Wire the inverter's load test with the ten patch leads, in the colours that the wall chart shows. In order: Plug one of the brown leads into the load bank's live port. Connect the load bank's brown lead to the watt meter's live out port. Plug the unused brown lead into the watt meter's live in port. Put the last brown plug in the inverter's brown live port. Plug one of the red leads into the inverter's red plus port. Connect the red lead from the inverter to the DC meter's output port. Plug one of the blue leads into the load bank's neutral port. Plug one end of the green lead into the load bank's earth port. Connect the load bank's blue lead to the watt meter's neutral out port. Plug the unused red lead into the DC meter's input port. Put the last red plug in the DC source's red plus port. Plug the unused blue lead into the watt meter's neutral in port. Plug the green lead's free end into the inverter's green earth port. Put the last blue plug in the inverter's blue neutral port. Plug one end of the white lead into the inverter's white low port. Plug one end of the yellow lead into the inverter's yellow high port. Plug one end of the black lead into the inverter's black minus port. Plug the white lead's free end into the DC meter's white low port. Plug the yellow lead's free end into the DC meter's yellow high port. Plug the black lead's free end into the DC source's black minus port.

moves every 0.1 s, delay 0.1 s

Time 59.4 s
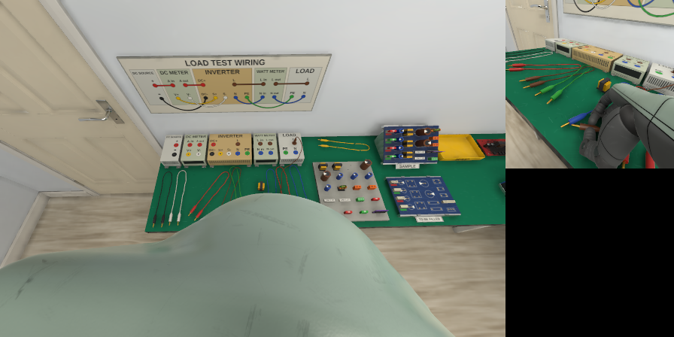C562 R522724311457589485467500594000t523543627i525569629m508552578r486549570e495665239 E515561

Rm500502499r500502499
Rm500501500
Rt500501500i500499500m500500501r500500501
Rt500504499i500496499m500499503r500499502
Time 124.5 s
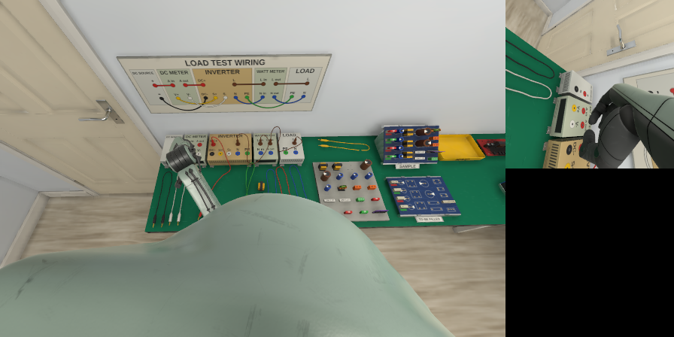C562 R437684363529588537416504555003t522540628i524573631m508552589r486549579e492663264 E515561

R497501475485499509500
R497502475485499509500
R497504475485500510500
R497505475484500510500
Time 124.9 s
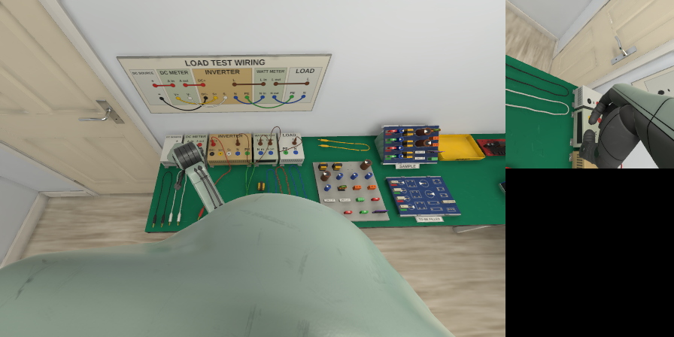C562 R434685351515597517415503552003t522540628i524573631m508552589r486549579e494664263 E515561

R497506474484499509500
R497507475485499509500
R497509475485499509500
R497510475485499509500
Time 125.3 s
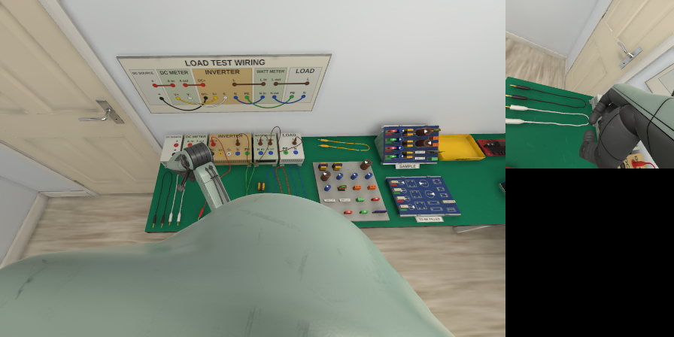C562 R432688338500600495413503549003t522540628i524573631m508552589r486549579e497664261 E515561

R497511476485499510500
R497512477485499510500
R497512479487498508500
R498512483489498507500
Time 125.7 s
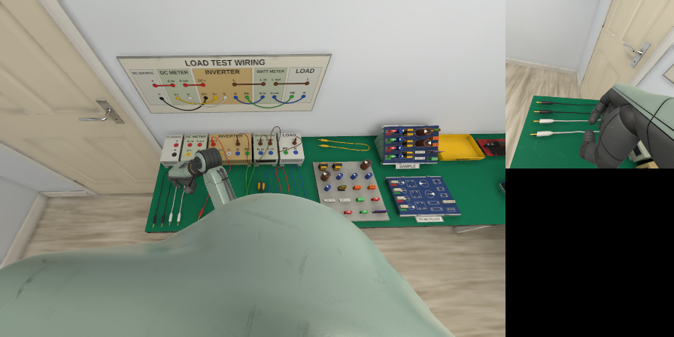C562 R430694326486595471411501546003t522540628i524573631m508552589r486549579e500665257 E515561

R499511488491499506500
R499509493494500504500
R499506496497500502500
hold
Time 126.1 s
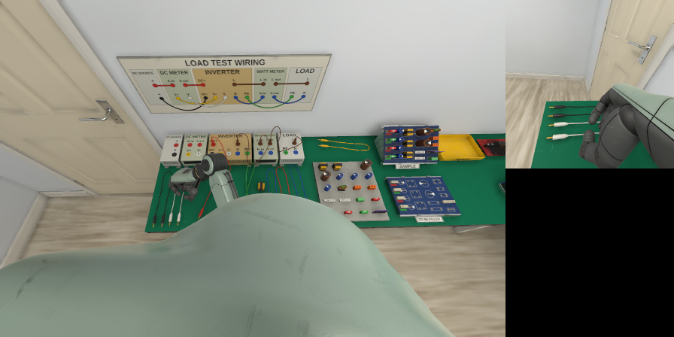C562 R429697323481591464411500546003t522540628i524573631m508552589r486549579e501665256 E515561

hold
R508506496
R516515490500499500500
R522524486500498500500
